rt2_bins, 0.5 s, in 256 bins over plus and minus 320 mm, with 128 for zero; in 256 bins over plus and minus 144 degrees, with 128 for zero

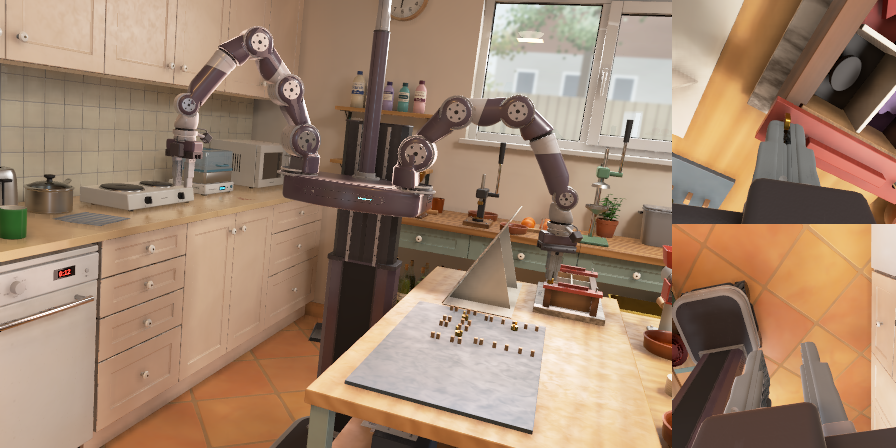R 320 -434 262, 0 0 -100, 0 -100 0, 27. L 11 605 113, -1 -1 -100, -33 94 0, 3. Base. Camera 1740 576 486, -92 -34 -18, -36 93 10

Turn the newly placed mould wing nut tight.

0 128 128 128 128 128 128 182 128 128 128 128 128 71 255 128 128 128
